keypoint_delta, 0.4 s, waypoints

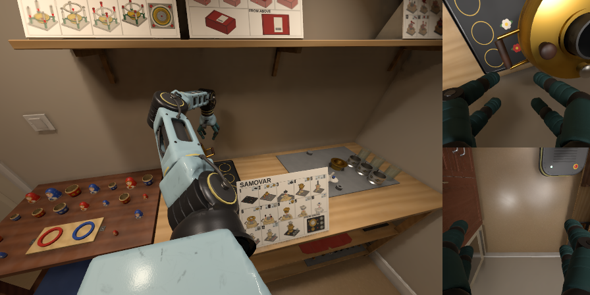R 372 250 -497, 0 100 0, -21 0 98, 112, tips 19 -66 131, 19 66 131, -19 66 131, -19 -66 131. L -68 424 702, 0 99 11, -99 -1 15, 39, tips 19 28 131, 19 -28 131, -19 -28 131, -19 28 131. Base. Head 78 36. Camera 1518, 0 59 81, 100 0 0

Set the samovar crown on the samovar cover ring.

R500500500500500500500500500 L632591450436502495566501475t500532500i500467500m500467500r500533500 B500500500
